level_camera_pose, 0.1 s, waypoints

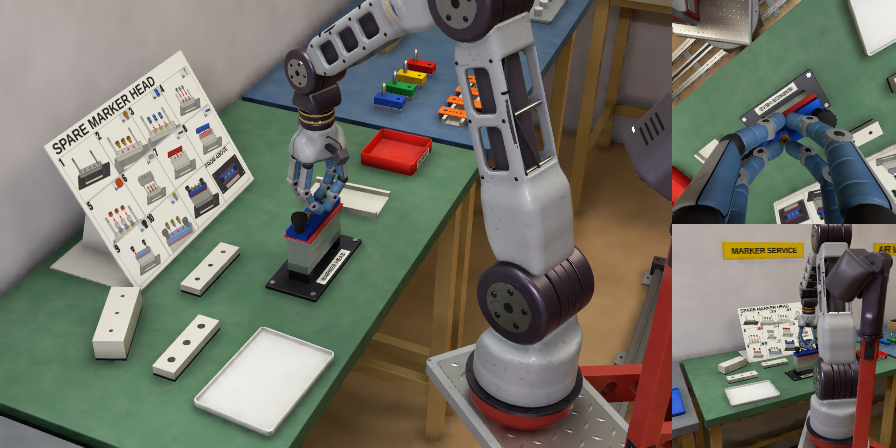R -34 927 1442, 1 100 -1, -85 0 -53, 0, tips 19 -5 147, 18 9 147, -18 9 147, -18 -9 147. Base. Camera 1078, 0 56 83, 100 0 0
R492732611501600499415500447000t500500500i500500500m500500500r500500500 B500500500

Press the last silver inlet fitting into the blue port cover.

Rt500502499i500496500m500496500r500504500
